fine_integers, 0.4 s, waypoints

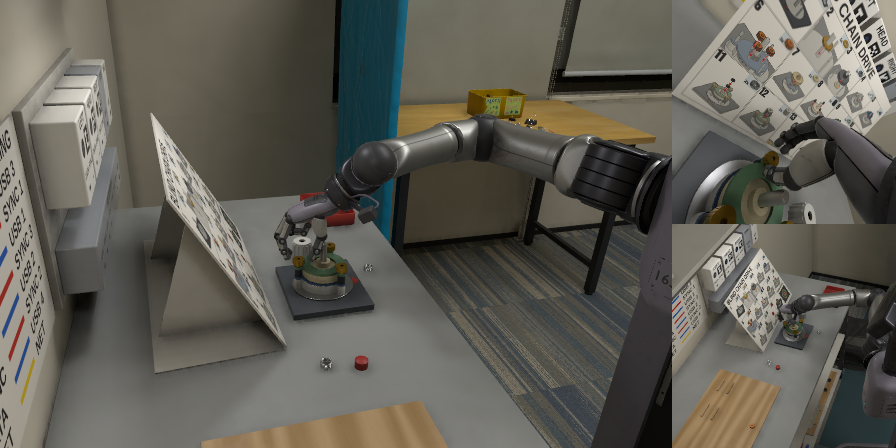R 443 -460 82, 10 -7 -99, 81 -58 12, 26, tips 12 20 104, 20 59 105, 6 58 105, -8 34 55. Base. Camera 872 263 546, -51 -74 -43, -83 56 4
44257,-46025,8243,26986,13894,830,2596,1230,2024,10438,1994,5920,10524,564,5841,10490,-837,3366,5498,0,0,0

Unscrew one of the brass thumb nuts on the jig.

44418,-46139,7559,30120,1319,73,2591,1322,2020,10406,2067,6014,10506,565,5850,10489,-835,3366,5508,-12,1,4
